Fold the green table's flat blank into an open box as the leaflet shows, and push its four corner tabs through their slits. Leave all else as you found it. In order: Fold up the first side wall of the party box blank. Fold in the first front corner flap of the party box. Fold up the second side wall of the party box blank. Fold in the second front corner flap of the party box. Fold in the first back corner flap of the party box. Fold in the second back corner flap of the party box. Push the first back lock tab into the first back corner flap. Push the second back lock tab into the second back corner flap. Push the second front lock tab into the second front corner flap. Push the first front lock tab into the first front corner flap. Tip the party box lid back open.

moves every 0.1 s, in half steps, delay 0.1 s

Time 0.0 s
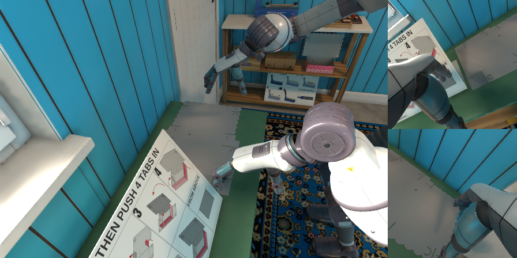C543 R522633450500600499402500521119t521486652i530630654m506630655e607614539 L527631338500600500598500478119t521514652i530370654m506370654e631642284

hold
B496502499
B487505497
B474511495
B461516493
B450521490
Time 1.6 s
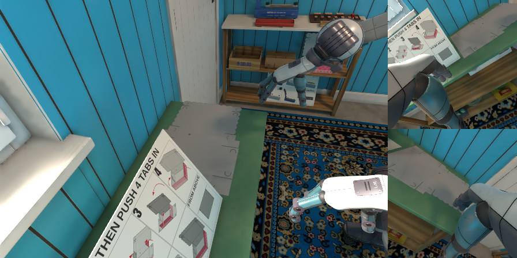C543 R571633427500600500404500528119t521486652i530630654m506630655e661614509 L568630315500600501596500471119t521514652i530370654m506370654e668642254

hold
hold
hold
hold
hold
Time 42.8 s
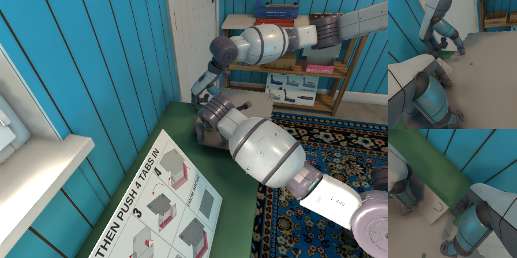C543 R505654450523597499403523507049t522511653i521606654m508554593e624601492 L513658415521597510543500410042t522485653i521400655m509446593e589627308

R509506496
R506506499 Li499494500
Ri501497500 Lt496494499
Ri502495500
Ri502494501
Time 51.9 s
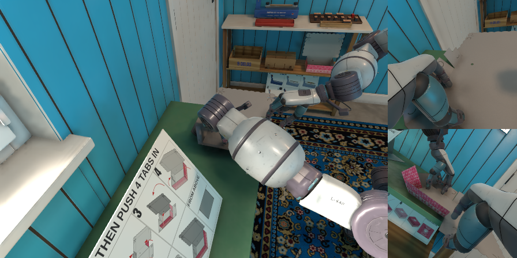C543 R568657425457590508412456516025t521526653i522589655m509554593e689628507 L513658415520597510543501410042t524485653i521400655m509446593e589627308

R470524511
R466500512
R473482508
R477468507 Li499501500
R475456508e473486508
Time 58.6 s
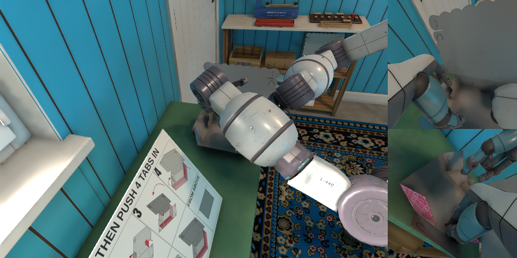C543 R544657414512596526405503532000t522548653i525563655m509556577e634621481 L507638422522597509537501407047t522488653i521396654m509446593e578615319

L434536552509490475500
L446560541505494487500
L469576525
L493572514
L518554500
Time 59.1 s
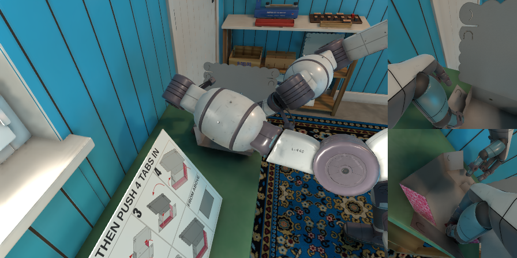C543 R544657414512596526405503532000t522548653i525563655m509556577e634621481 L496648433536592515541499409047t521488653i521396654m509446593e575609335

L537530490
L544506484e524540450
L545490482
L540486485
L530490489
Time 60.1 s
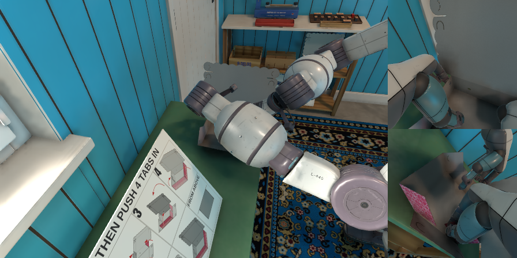C543 R544657414512596526405503532000t522548653i525563655m509556577e634621481 L511650428534593516542500409050t521488653i520390654m509446593e583621321

Li503508501
Li503509501
Li503510501
L500506500i504511501
L499506496i504512501
L499506494i504513501
L498506492i504514501
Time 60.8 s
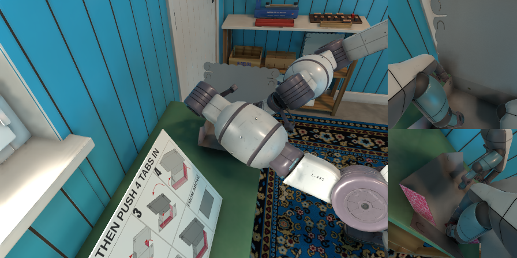C543 R544657414512596526405503532000t522548653i525563655m509556577e634621481 L511650428534593516542500409050t521488653i521391654m509446593e583621321

L500506490i503515500
L499506488i503516500
L499506488i503517500
L493506495i503517500
L481506508i504517500
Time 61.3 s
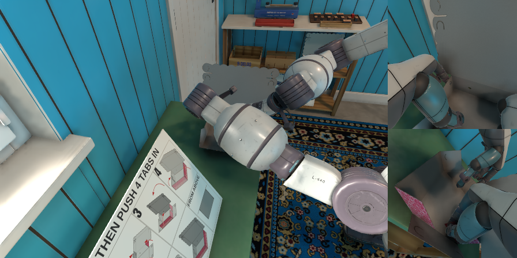C543 R544657414512596526405503532000t523548653i525563655m509556577e633621481 L510650426534593516542500409048t521488653i521394655m509446593e583621320

L477484507i503516500
L482442494
L492426481499508504500i501506499
L498446480496520511500i500502499
L502480481495528513500i498491500
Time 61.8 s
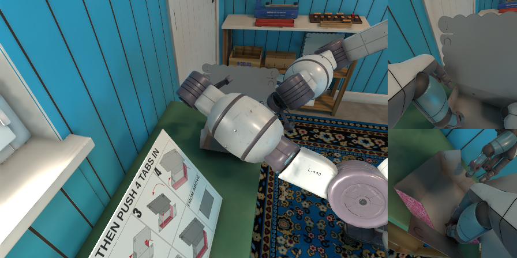C543 R544657414512596526405503532000t523548653i525563655m509556577e634621481 L507638423532594513536501407040t521488653i524409654m509446593e578615320

L501492485493532516500i498488501
L503498485493532516500i498490500
L505498485494534518500i499495500
L506498482494534518500
L506498480494534518500
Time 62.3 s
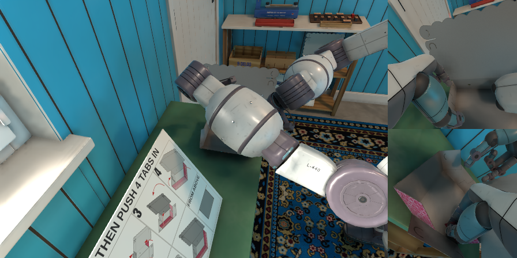C543 R544657414512596526405503531000t523548653i525563655m509556577e633621481 L508636419518598501508499400047t521488653i521396655m509446593e575611318

L506500480493532516500
L504504481493532516500
L504504481493532516500
L501504477493530516500
L498508472499514513500
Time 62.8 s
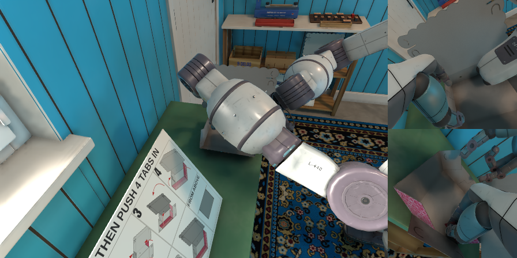C543 R544657414512596526405503531000t523548653i525563655m509556577e633621481 L510636413501600493481493402047t521488653i521396655m509446593e574609314

L494514464508490507500
L490518457515472501500
L488522454516466498500
L486524454516464498500
L486526456516464498500
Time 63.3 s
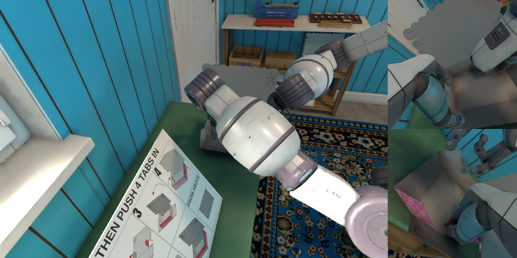C543 R544657414512596526405503531000t523548653i525563655m509556577e634621481 L508639403499600503501503400047t521488653i521396655m509446593e582617301

L488520464514472499500
L492512483
hold
R501528504
L496506501
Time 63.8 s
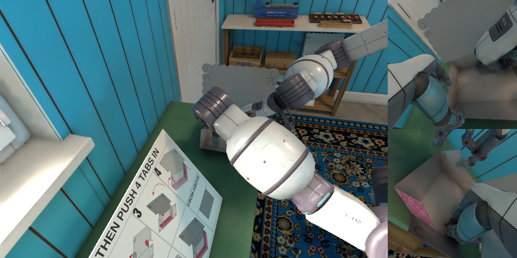C543 R544657414512596526405503531000t523548653i525563655m509556577e633621481 L507641399498600509513509401047t521488653i521396655m509446593e587621295

hold
hold
L496508501
hold
hold
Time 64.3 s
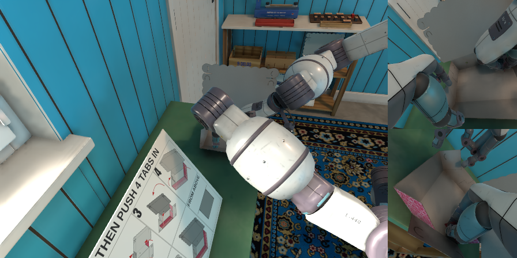C543 R544657414512596526405503531000t523548653i525563655m509556577e633621481 L507642398498600509513509401047t521488653i521396655m509446593e587621295

hold
L500536482506496499500t500498500i500501500
L503566467511492502500t500497500i500502500
L505578478515494503500t500493500i500506500m500500498
L506558507517500502500t500499500i500501500m499500500
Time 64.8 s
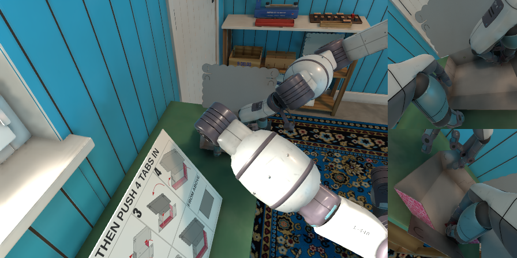C543 R544657414512596527405503532000t523548653i525563655m509556577e633621481 L508651394497599515516515403043t521485653i521398655m509446593e593627291

L504534528510510500500m500500501
R501528504498500498500 L503512534502520500500i500498500m500500501
L502496534496526501500
L503496530494526499500
L502496528489524498500
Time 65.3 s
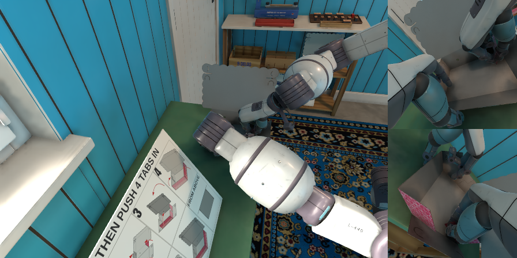C543 R544657414512596526405503532000t523548653i525563655m509556577e633621481 L509654402499598518500518402043t521486653i521398655m508446593e591626297

L502496526487522499500
L499496525485520499500
L502496526484520502500
L503500534474518504500
L504504538466514505500
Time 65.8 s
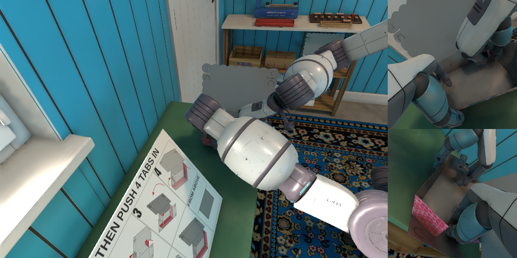C543 R544657414512596526405503532000t523548653i525563655m509556577e633621481 L511653408500600504482503402044t521486653i521398655m508446593e582619307

L503512534464508506500
L503520524466502505500
L501526512474500504500
R501526504 L500526508484500503500t500498500
R501518504 L499536504488500503500t500496500
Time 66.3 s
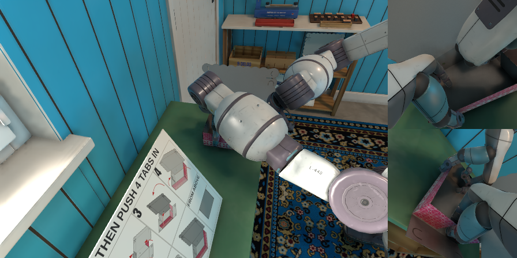C543 R544657414512596526405503532000t523548653i525563655m509556577e633621481 L512656412495598479479479405047t521490653i522399655m508446593e577613316

R500510502 L498546502490500502500t501494500
R498508502 L498548500t501494500i500502500
Re502496508 L498548498t500489500i500505500m500500497
R495510505 L498546498490498500500t501486500i501507500m500501496
L497546497
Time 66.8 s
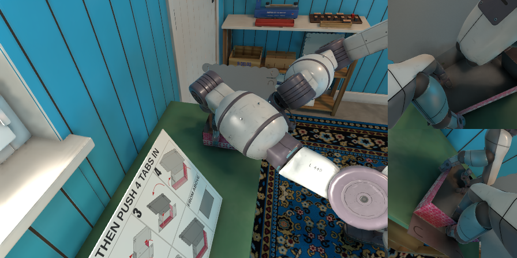C543 R544656414512596526405503532000t523548653i525563655m509556578e633620481 L512656413494598479479479405049t521493652i522402653m509446591e577613317

Lt500486501i500505501m500500496
Rt501520492i504480491 Lt500490501i500501501m500500496
R491502506t500507498i501493498 Lt500491501i500499501m500500496
R487492507t500499500i500501500 Lt500491501i500498501m500500497
R479470509 Lt500492501i500497501m500499499
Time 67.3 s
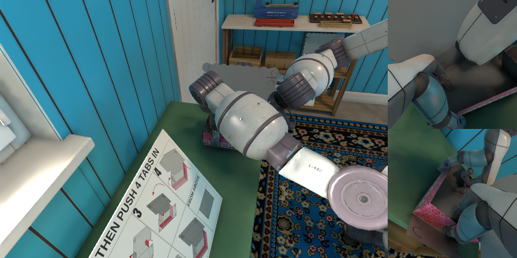C543 R544656414512596526405504532000t524546653i525564655m509556579e633620482 L512656413494598479479478405049t522495652i522405653m509446585e577613317

R473446508t499500499i500502500m500500499 Li500496501m500499501
R471430508t499501499i499506501 Lt500490501i500497501m500500503
R479434507500498500500t499500499i499506500e472468504 Lt500488501i500498501m500500501
R501454504506496509500t499495500i499506499m500499505 Lt500487500i500500501m500500499
R525476501514492515500t499491500i499513500m500498509 Lm500500497
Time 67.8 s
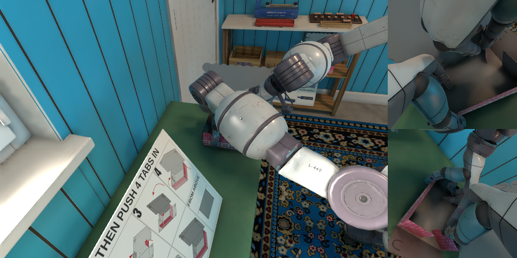C543 R540640416509596527405500530000t523543653i525566654m509555579e628614483 L512656413494598479479478405050t522495653i522405653m509446586e577613317

R539490500517490521500t499488500i498516500m500499510 Lm500500497
R539490500517490521500t499488500i498517501 Lt500489501i500499501
R539492500517490521500t499488500i498514500m500502504 Lt500491501i500498501
R539498500516490519500t499488500i498512500m500500503e520494526 Lt500492501i500497501m500500501
R539530502511494512500t500488501i499511500m500500503e528506523 Li499496501m500500503
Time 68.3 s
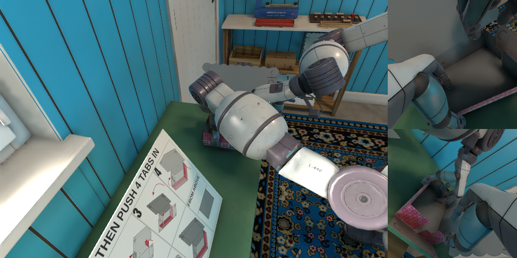C543 R551636416488590541405478520026t521525653i522589655m509555590e634613490 L512656413494598479479479405049t522495652i522405653m509446583e577613317

R536560504t500488500i499511500e534520515 Lt499492501m500500504
R518574508t501489500i500511500m500500502e533524509
R495562513t500492500i500509500e522514507 Lt500491501m500500502
R467542518t500496500 Lt500489501i500497501
R453524519t500499500 Lt500487501i500499501m500500499
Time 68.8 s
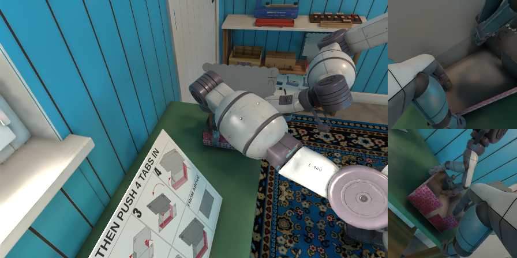C543 R554649418486589543405476519048t521510653i522604655m509555593e640617492 L512656413494598479479478405050t521496652i522405653m509446587e577613317

R446500516t500501500 Lm500500497
R450490515
R458490513e484484503 Lm500500497
R463494510t500501500 Lm500499497
R467500509
